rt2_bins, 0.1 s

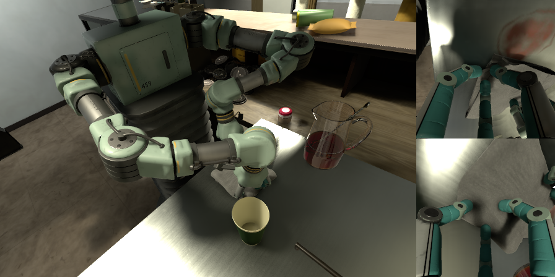R 479 45 940, -24 7 -97, -23 96 12, 44, tips 0 -30 147, 26 15 146, -26 15 146. L 359 107 932, 29 -4 -95, 60 79 15, 17, tips 0 16 148, 12 -7 147, -16 -10 148. Camera 769 -218 1519, -65 35 -68, 59 79 -15

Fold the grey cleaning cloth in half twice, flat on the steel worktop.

0 128 128 128 128 128 128 170 128 128 128 128 128 128 128 128 128 128 128 128 128 128 128 236 128 128 128 126 128 127 125 127 128
